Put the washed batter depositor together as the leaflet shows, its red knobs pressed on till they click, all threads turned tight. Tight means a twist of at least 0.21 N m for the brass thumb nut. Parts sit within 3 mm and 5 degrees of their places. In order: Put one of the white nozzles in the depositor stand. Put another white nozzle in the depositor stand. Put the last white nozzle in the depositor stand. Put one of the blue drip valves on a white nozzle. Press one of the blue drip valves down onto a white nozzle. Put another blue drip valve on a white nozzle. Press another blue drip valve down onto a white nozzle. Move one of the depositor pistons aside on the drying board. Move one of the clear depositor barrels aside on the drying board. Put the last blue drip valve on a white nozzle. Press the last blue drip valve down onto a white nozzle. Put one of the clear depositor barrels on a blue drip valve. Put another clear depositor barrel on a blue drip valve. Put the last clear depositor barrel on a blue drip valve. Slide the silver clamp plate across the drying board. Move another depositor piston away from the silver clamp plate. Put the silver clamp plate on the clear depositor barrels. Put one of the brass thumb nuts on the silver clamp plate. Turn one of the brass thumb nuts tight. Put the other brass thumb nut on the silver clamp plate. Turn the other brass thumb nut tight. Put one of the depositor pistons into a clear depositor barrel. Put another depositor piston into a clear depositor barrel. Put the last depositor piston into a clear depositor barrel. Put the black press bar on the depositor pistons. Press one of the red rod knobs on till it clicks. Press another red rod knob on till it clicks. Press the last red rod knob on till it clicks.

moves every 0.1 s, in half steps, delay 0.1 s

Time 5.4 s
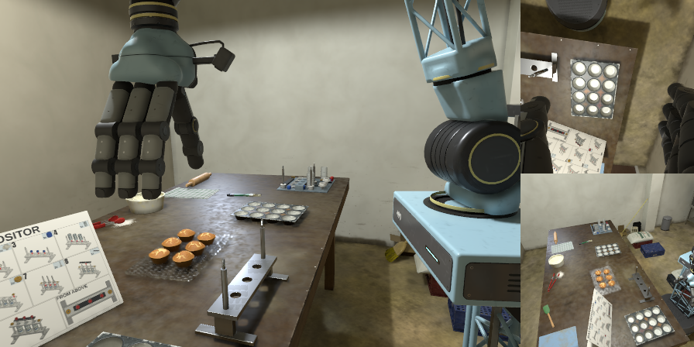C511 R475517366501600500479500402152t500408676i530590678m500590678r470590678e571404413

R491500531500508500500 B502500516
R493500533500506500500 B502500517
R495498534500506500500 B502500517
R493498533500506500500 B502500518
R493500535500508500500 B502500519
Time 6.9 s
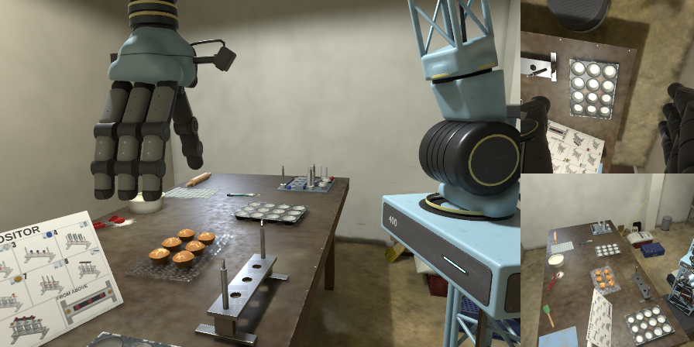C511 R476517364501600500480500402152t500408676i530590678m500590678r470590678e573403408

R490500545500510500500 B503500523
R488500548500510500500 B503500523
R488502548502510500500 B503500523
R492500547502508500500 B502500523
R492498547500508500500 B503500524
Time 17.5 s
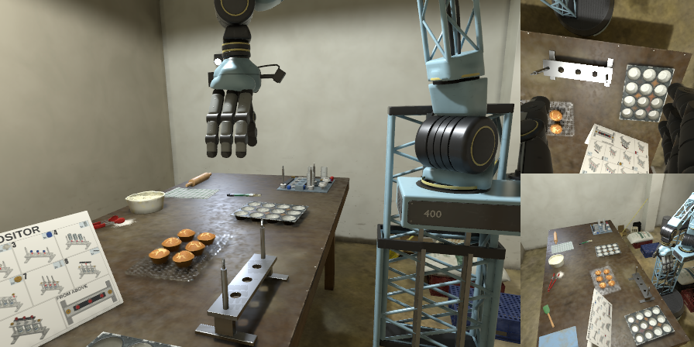C511 R497517445501600500477500403152t500408676i530590678m500590678r470590678e602401462

B425500500
B424500500
B424500500
B424500501
B425500501
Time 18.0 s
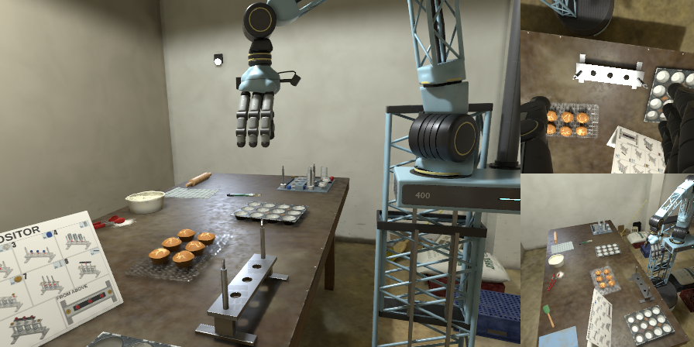C511 R507517480501600500477500403152t500408676i530590678m500590678r470590678e611401493

B426500500
B428500500
B430500500
B432500500
B435500500
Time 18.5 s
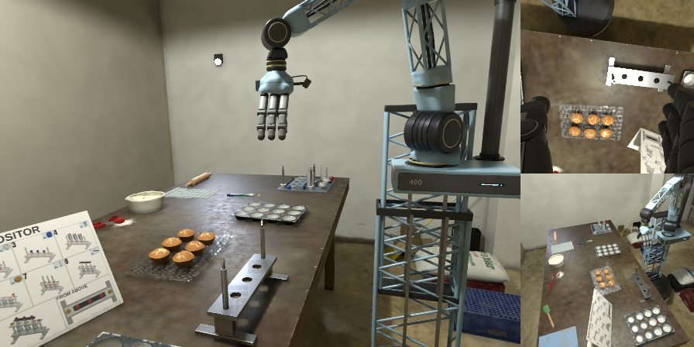C511 R519517521501600500477500403152t500408676i530590678m500590678r470590678e624401538

B438500500
B442500500
B446500500
B450500500
B454500500
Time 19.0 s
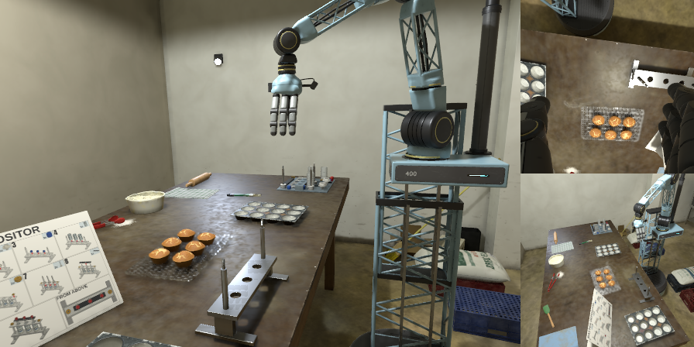C511 R527517548501600500477500403152t500408676i530590678m500590678r470590678e631401562

B458500500
B463500500
B469500500
B475500500
B480500500
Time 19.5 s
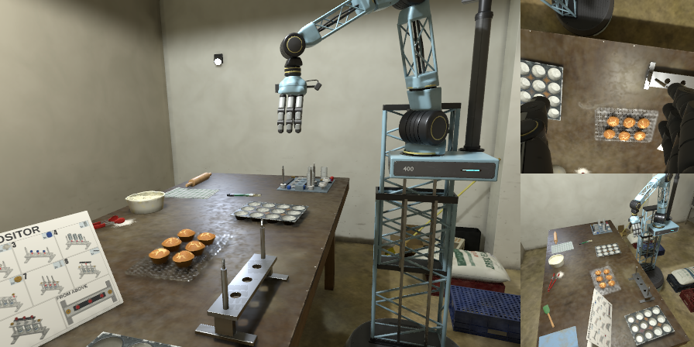C511 R533517569501600500477500403152t500408676i530590678m500590678r470590678e637400582

B485500500
B490500500
hold
B494500496
B486500489
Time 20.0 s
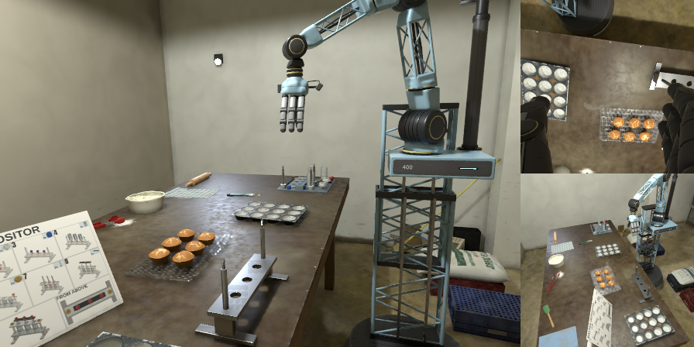C511 R535517576501600500477500403152t500408676i530590678m500590678r470590678e639400589

B475500480
B466501472
R501498504 B457501464
R500500502 B449502459
R501500504 B442502453
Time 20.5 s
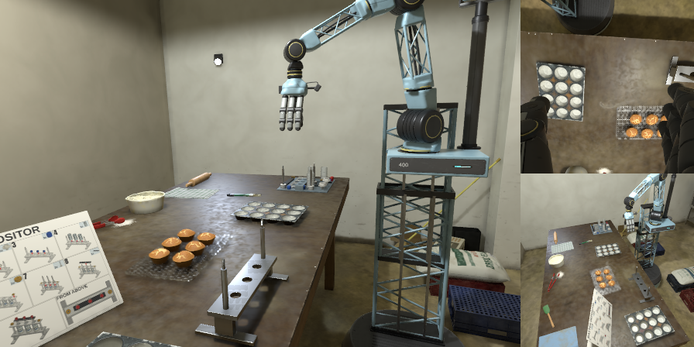C511 R536517600501600500470500405152t500408676i530590678m500590678r470590678e642401605

B436503449
B433503447
B431503445
B430504445
B431504445
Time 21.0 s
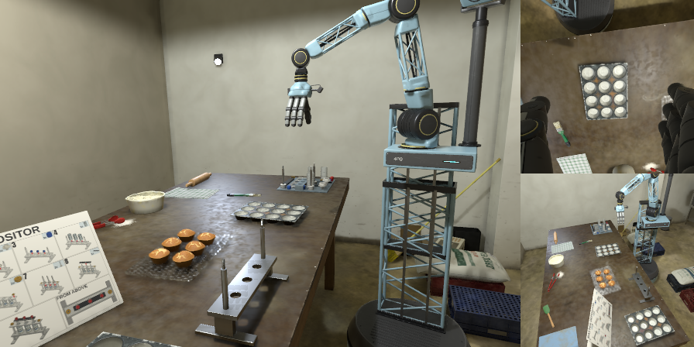C511 R549517656501600500452500412152t500408676i530590678m500590678r470590678e653401641

B435503449
B440503454
B445502457
B452502463
B461502469
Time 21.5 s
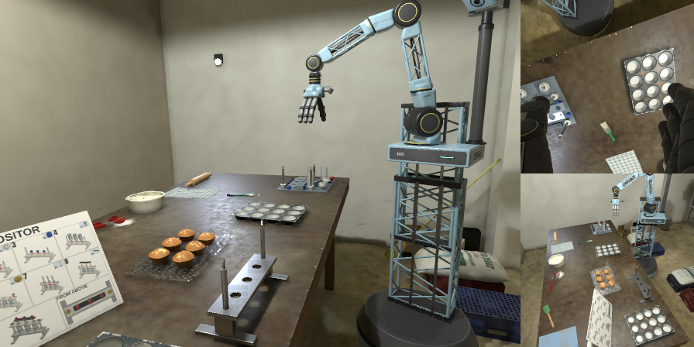C511 R571517709501600499437500423152t500408676i530590678m500590678r470590678e671401675

B470501476
B480501486
R497500493 B491501494
hold
hold
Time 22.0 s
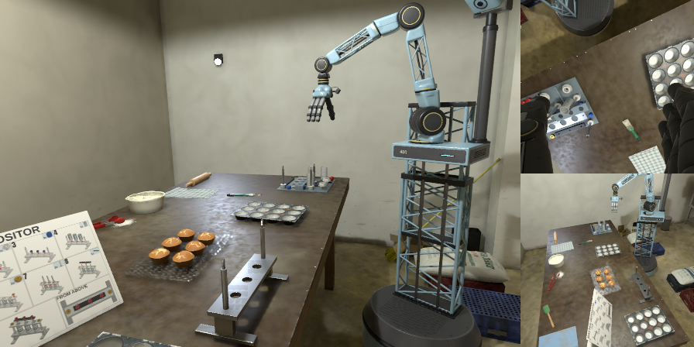C511 R584517729500600499431499428152t500408676i530590678m500590678r470590678e681401687

R500500500
hold
hold
hold
hold
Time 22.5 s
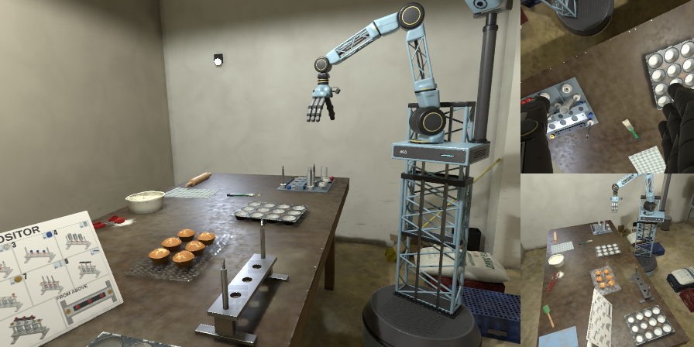C511 R584517729500600499431500428152t500408676i530590678m500590678r470590678e681400687

hold
R499508516498498498500 B500500500
R496518536498494498500
R492528558499492496500
R491534572497490493500
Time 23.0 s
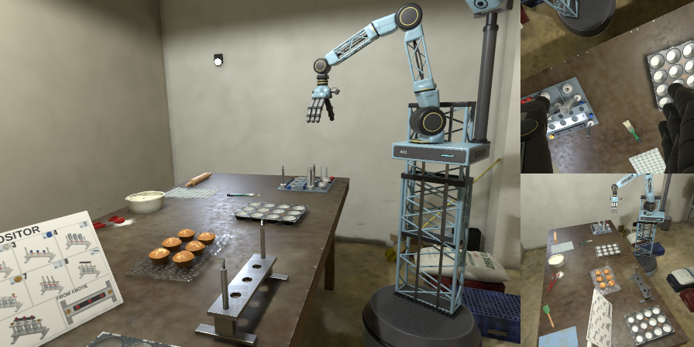C511 R583519732502600499432500426152t500408676i530590678m500590678r470590678e677401688

R490542586495488493500
R489550602495486493500
R488554612496486491500
R488556614496484491500
R486556612498484491500
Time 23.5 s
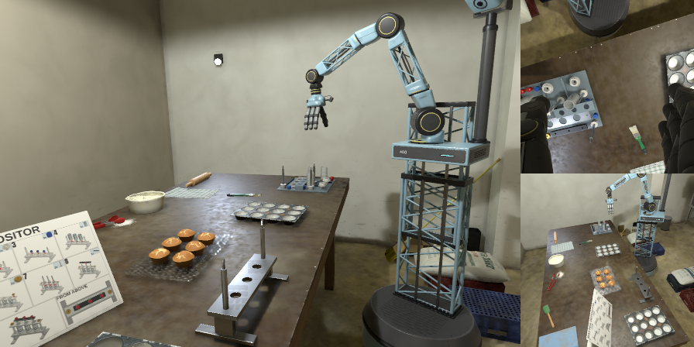C511 R580532759510599495443501418152t500408676i530590678m500590678r470590678e652411700

R488556612498484491500
R488556614498484491500
R488556614496484491500
R488556614496484491500
R488556612497484493500
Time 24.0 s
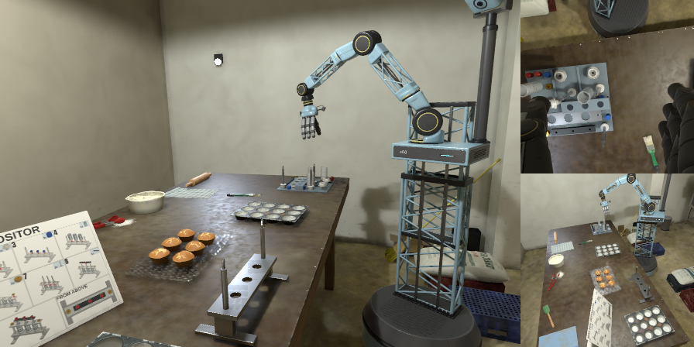C511 R577545786519598492455502411152t500408676i530590678m500590678r470590678e635425716

R488556612497484493500
R486554612498484491500
R488554606498486491500
R489550598497486493500
R493540582499488494500
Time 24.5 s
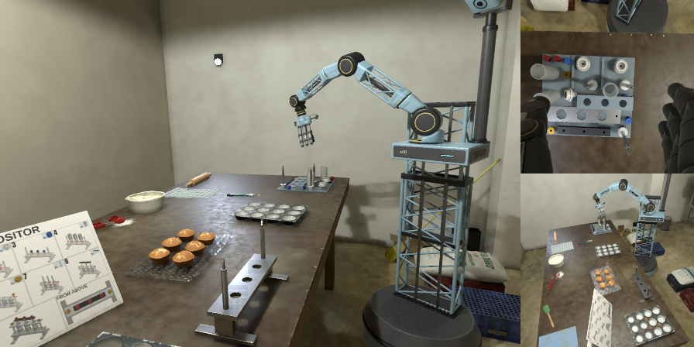C511 R574560816528595491468501405152t500408676i530590678m500590678r470590678e622448739

R492532568499490496500
R492524547498492498500
R497516534500496498500
R499508516
R499502504
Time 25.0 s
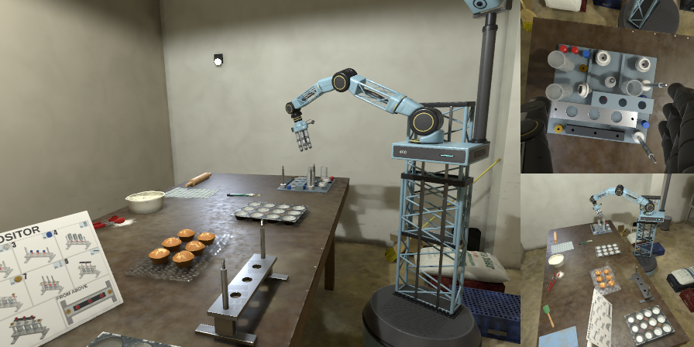C511 R573569833533594491476499403152t500408676i530590678m500590678r470590678e618467752

hold
hold
hold
Ri500506497r500506497
Ri500517492r500517492
Ri500524487r500524487
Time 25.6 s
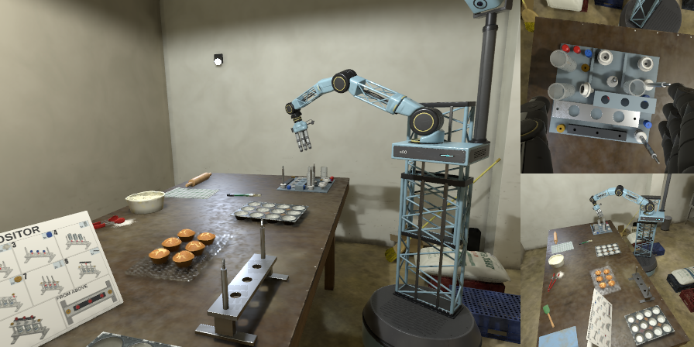C511 R572569834533594492476500403152t500408676i530594677m500590678r470594677e617467753

Ri500526483r500526483
Ri500518486r500518486
Ri500511491r500511491
hold
hold
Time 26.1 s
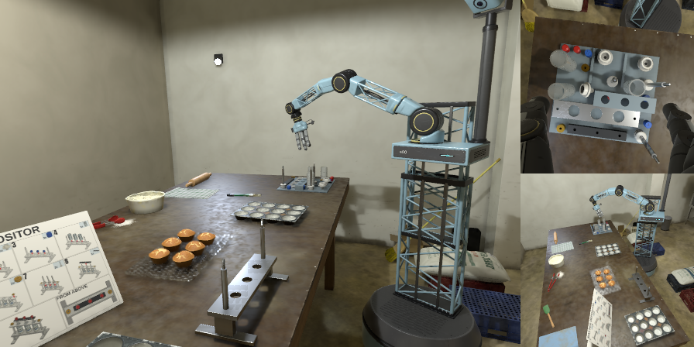C511 R572569834533594492476500403152t500407676i530624657m500590678r470624657e617467753

R513508499502500502500t500502500m500499500
R523518497501500506500t500505500m500495500
R530522494502502509500t500508500m500492500
R529520496502502509500t500510500m500490500
R528522496502502509500t500510499m500490499
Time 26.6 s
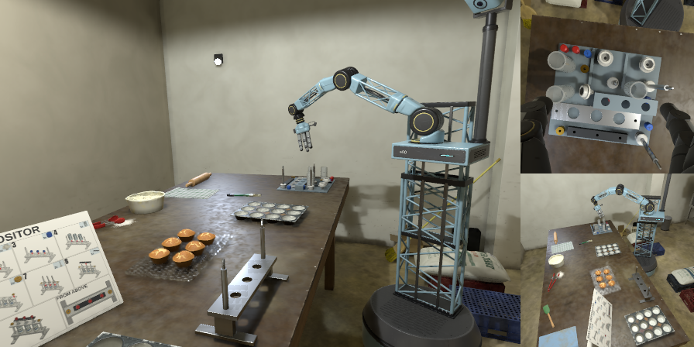C511 R576572833530595492475500403149t500413676i530625657m500585679r470625656e620463752

R526522495500502508500t500509499m500490499
R526524493501502506500t500507500m500490500
R526524495503502507500t500506500m500490500
R524524495502502509500t500507500m500489500
R526524495502502509500t500507500m500489500
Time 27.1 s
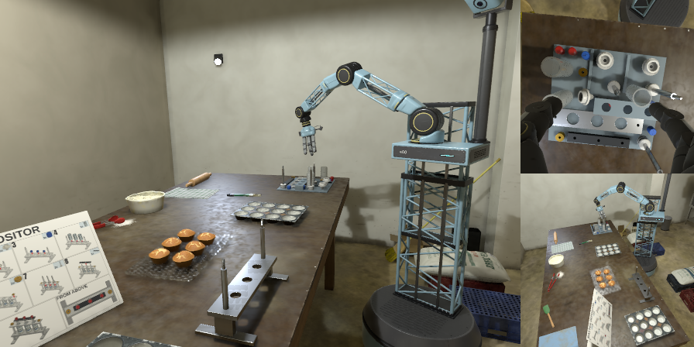C511 R583579832523597494473500404120t500425676i530625657m500568678r470625657e624457751

R527524498503502507500t500508500m500489500e509486496
R525524497503500507500t500508499m500489500
R522526494501500506500t500508500m500489500
R524526495501502506500t500509500m500489500
R523528497503502507500t500509500m500489500
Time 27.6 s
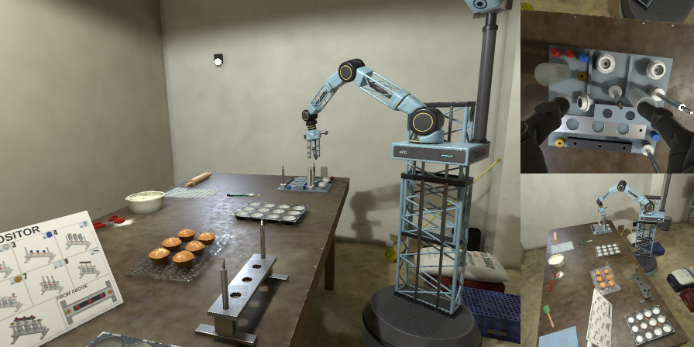C511 R589585831516599495472500404092t500436676i530625657m500551678r470625657e627453751

R523526497503502507500t500510500m500490500
R524526495501502506500t500509500m500495500
R523526497501502506500t500509500m500496500
R521528496503502507500t500510500
R519528496503500507500t500511500
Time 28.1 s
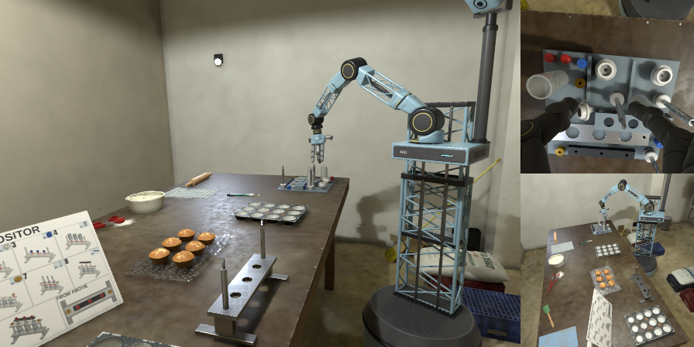C511 R596593830511599496470499404067t500449676i530625657m500539678r470625657e631451753

R522528494501500506500t500504499i500498501m500491498r500498501
R523528497501502506500t500517496i500495505m500471491r500495505
R521530498503502507500t500502500i500501500m500502501r500501500
R519530496503502507500t500501501
R519530496m500516504
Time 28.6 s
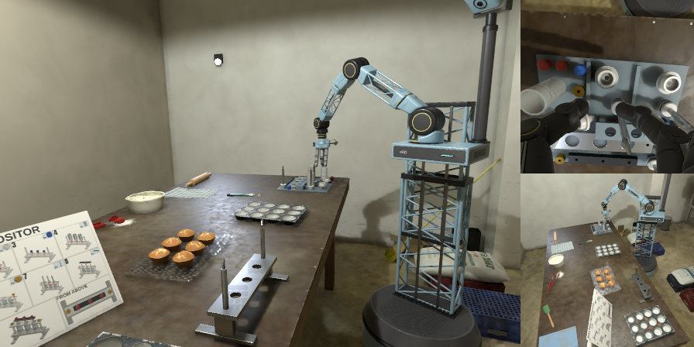C511 R601601829505600498469500405035t500464674i530623659m500522674r470623659e634450756

R521530496501500504500
R515530497501500504500
R513530499501502504500
R507530497
R504528499
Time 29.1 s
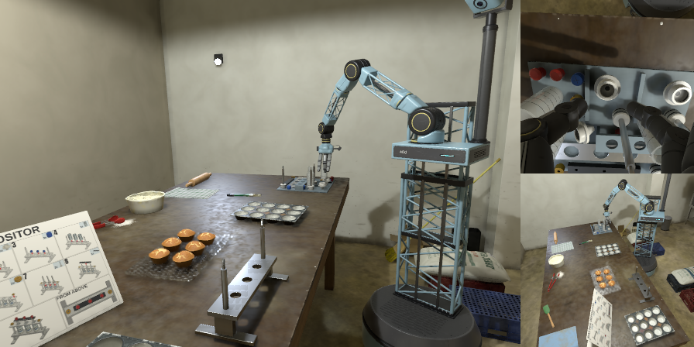C511 R605610828501600499468499405054t500460676i530624658m500538678r470624658e637453761

R502518500
hold
hold
hold
hold
R500514498
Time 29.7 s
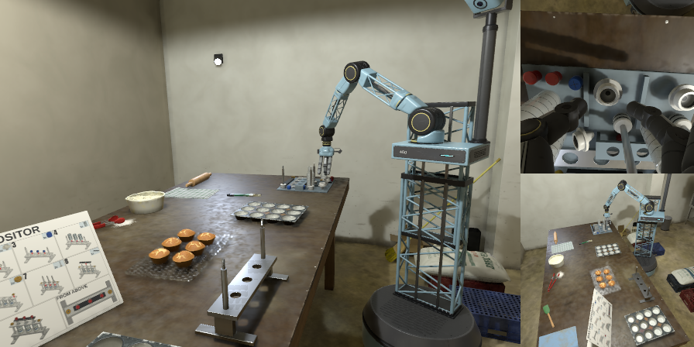C511 R606613828501600499468499405054t500460676i530624658m500538678r470624658e636454762

R498528498e491518506
R498538500e487526512
R498540500e489528514
R500536498e493526515
R500528498e496518509
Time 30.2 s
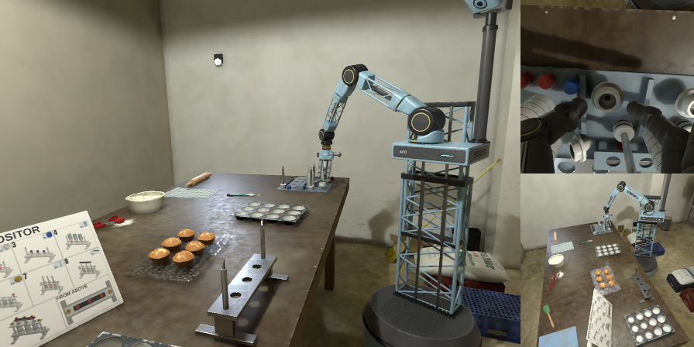C511 R605620828501600499468499405054t500460676i530624658m500538678r470624658e634459764

R500514498e497510505
R500504500500500502500e500504502
hold
hold
hold
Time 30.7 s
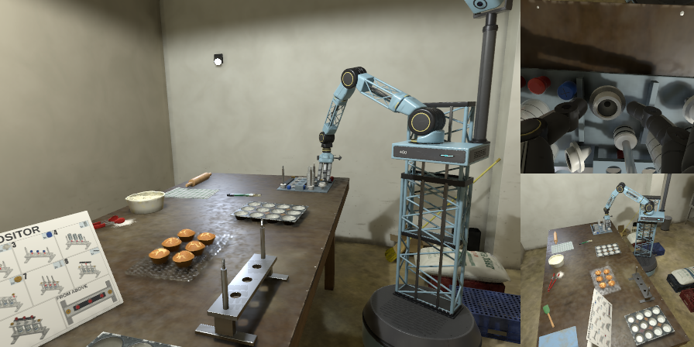C511 R605624828500600499468499405054t500460676i530624658m500538678r470624658e634462765

hold
Rt500504500m500496500
Rt500507500m500493500
Rt500510500m500490500
Rt500503499m500496499
Rt500505499i500499501m500493498r500499501
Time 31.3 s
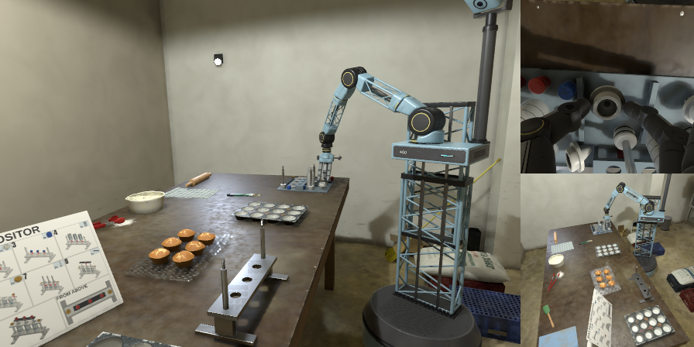C511 R605624828500600499468499405043t500466676i530624658m500532678r470624658e634462765

Rt500506499i500498502m500491498r500498502
R500490498t500507499i500497503m500491498r500497503
R500470498i500497503m500491498r500497503
R500444500t500507498i500497503m500489497r500497503
R500422500t500508498i500497502m500488497r500497502
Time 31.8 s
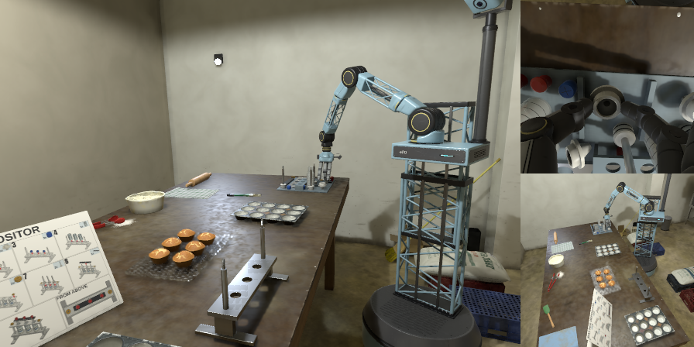C511 R605620828500600499468499405036t500469676i530621661m500528677r470621661e635457763

R493408496500504500500t500509498i500498502m500487497r500498502
R484404486500508500500t500510498i500498502m500485496r500498502
R470406475500514498500t500511497i500496503m500484495r500496503
R455412464498520498500t500511497i500498501m500482494r500498501
R440418457498524500500t500512497m500480494
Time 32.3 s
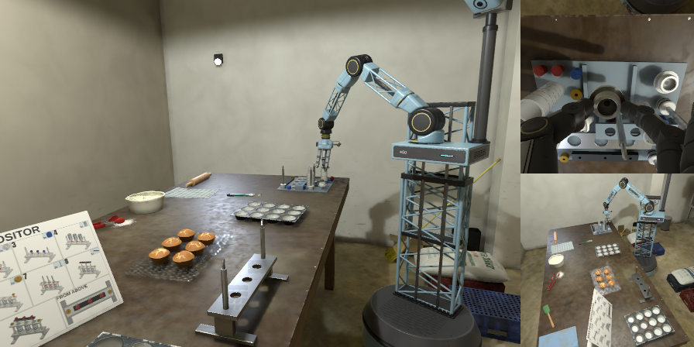C511 R602598825500600500463499407035t500470676i530616664m500528678r470616664e638445754

R435424451500526500500t500513496i500503498m500479493r500503498e476466431
R434428447500528500500e472472429
R428432444500530500500t500514496i500503497m500477492r500503497
R426442443500532498500t500515495i500501499m500476491r500501499
R422448443498534500500t500516495i500499500m500475491r500499500
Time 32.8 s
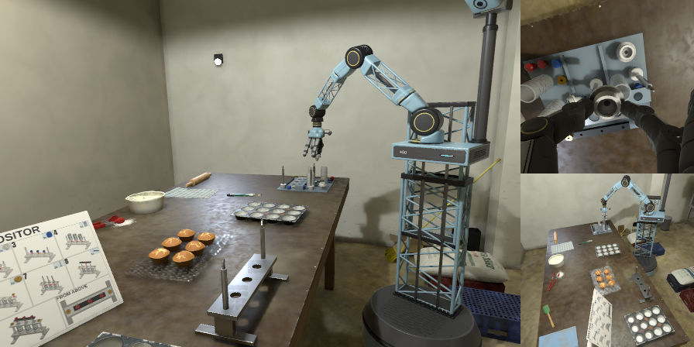C511 R583576811499600500438500421034t500470676i530614666m500528678r470614666e631435732

R422460443498532500500i500495503m500473490r500495503
R432470447500528500500t500517494i500494504m500472489r500494504
R446480458500524500500i500493505m500471489r500493505
R460486469500518500500t500518494i500494504m500470488r500493504
R476494480500510500500t500519494m500469487r500496502
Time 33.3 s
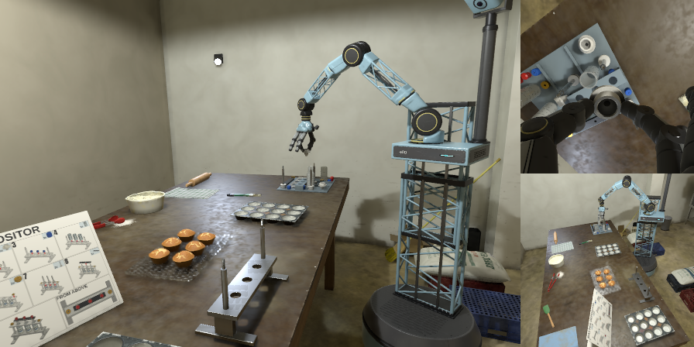C511 R566568798500600500421500439034t500471675i530608670m500528678r470608670e626435722

R490498492i500498501m500468487r500497501
Rt500520493i500498501m500467486r500496502
Rt500521493i500498501m500465485r500496502
Ri500497501r500496502
Rt500522492i500497501m500463484r500497502 B502500502
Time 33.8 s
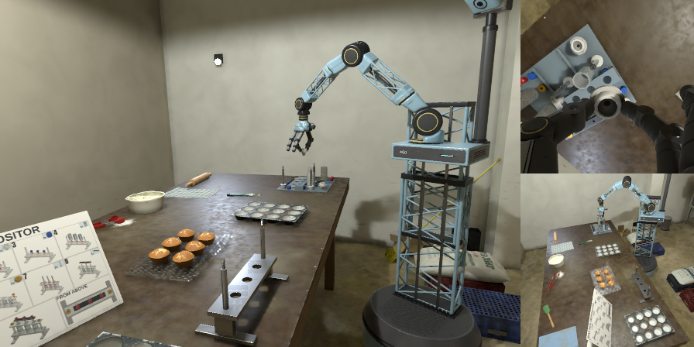C511 R563567796500600500418500443034t500471675i530603673m500528678r470601673e624435720

Rt500523492i500496502m500462483r500497501 B506500506
Ri500495502m500461482r500497501 B513500512
B521500518
B529501525
R497500495i500498501r500499501 B535501531
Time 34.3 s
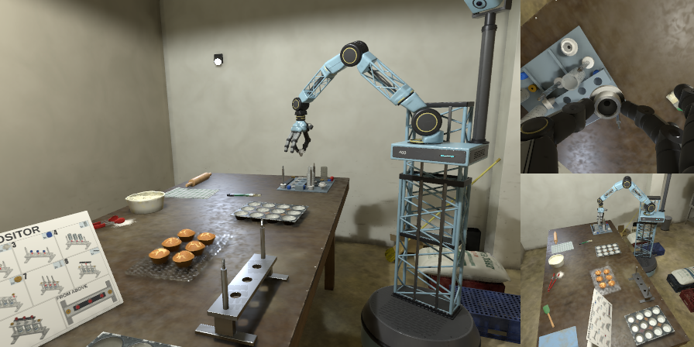C511 R556567788500600500420499440034t500471675i530596675m500528678r470596675e620435714

B541501536
B547502541
B553502547
B558503550
R500498498 B563503554
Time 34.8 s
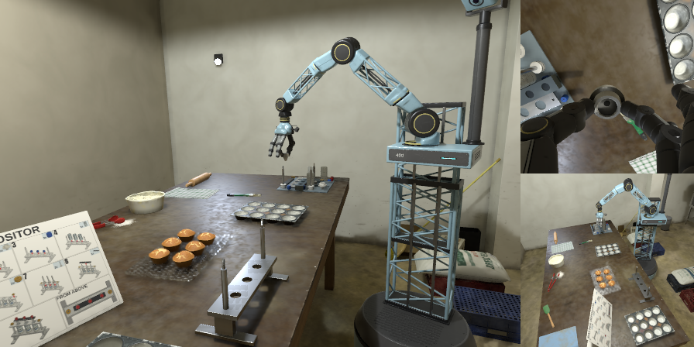C511 R528567746500600499430500429034t500471675i530594676m500528678r470595676e602435683

B566503558
B569504560
R501500496 B571504564
B573504564
B573504564
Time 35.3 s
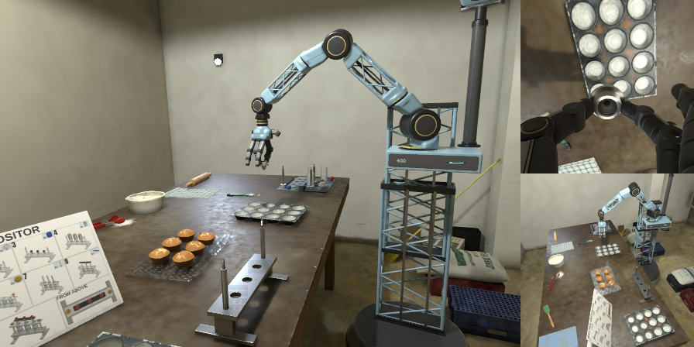C511 R498567677500600500447500415034t500471675i530594676m500528678r470595676e584435631

B573505565
B573505564
B572504561
B569504558
R502498502 B566504558
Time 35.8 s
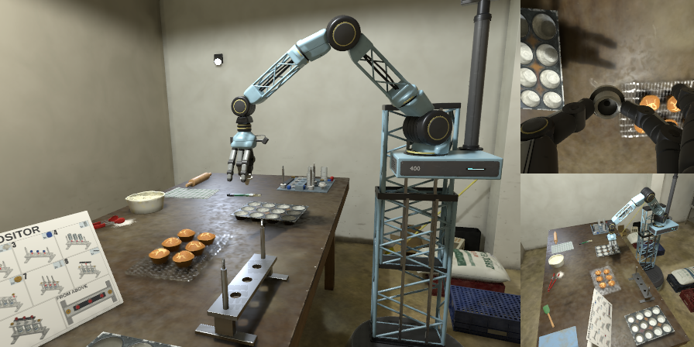C511 R483567588500600500470500405034t500471675i530594676m500528678r470595676e578435560

B562504555
B558503550
B553503545
R501498506 B548503541
B542502536
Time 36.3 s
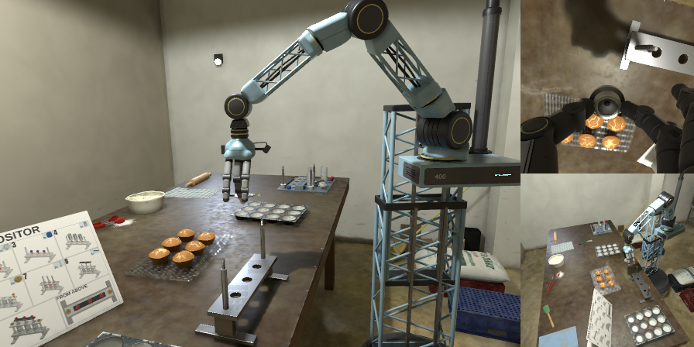C511 R486567526500600500488500401034t500471675i530594676m500528678r470595676e583435522

B535502529
B528501524
R499500504 B522501518
R499500506 B515501511
B507501506
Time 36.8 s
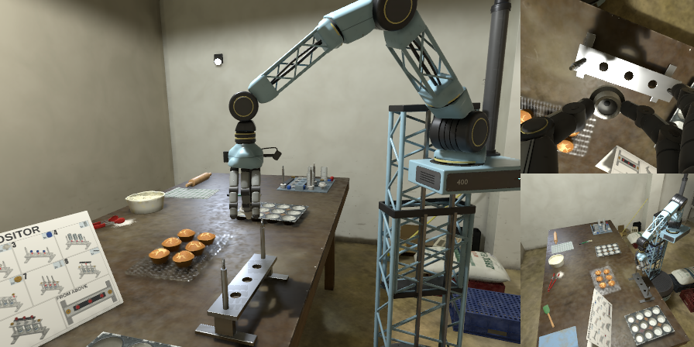C511 R493567490500600500499500400034t500471675i530594676m500528678r470595676e591435496

hold
hold
hold
hold
hold
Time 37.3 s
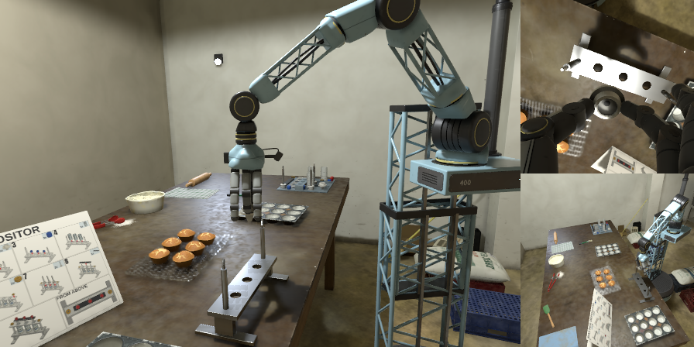C511 R494567487500600500500500400034t500471675i530594676m500528678r470595676e591435494

hold
hold
R499518494500498500500 B500500500
R497538485498496500500
R495562476498494502500
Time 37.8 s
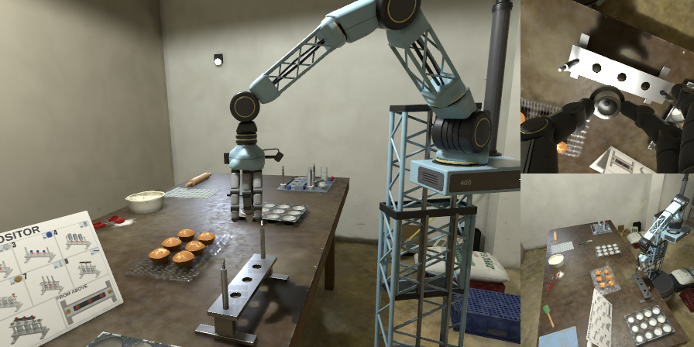C511 R494569486500600500500500400034t500471675i530594676m500528678r470595676e591436493

R494576472498492502500
R496588469496490501500
R495592466495490503500
R494588468495492503500
R496576472498494502500
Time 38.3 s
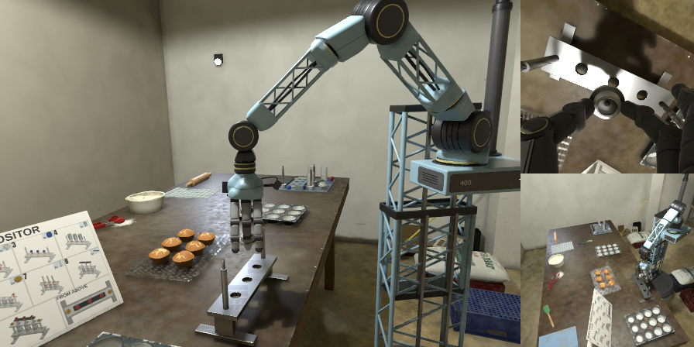C511 R492589479500600497508497400034t500471675i530594676m500528678r470595676e582446490

R497556485498496502500
R499538494
R500518500
R502506500
hold
